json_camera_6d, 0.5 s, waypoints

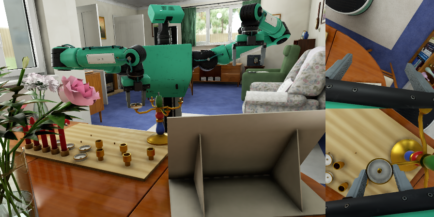R -114 -21 975, -4 88 47, 94 -13 33, 53. L 384 -206 1024, 4 96 26, 99 -2 -11, 110. Base. Camera 427, -5 -96 -26
{"right": {"position": [-0.114, -0.021, 0.975], "rotation": [-0.350, -0.457, 0.818, 0.936, -0.134, 0.326], "gripper": 0.053}, "left": {"position": [0.384, -0.206, 1.024], "rotation": [0.101, -0.264, 0.959, 0.994, -0.015, -0.109], "gripper": 0.110}, "base": [0.000, 0.000, 0.000]}

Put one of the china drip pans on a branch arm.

{"right": {"position": [-0.114, -0.018, 0.976], "rotation": [-0.350, -0.456, 0.818, 0.936, -0.134, 0.326], "gripper": 0.068}, "left": {"position": [0.383, -0.206, 1.024], "rotation": [0.101, -0.264, 0.959, 0.994, -0.015, -0.109], "gripper": 0.110}, "base": [0.000, 0.000, 0.000]}
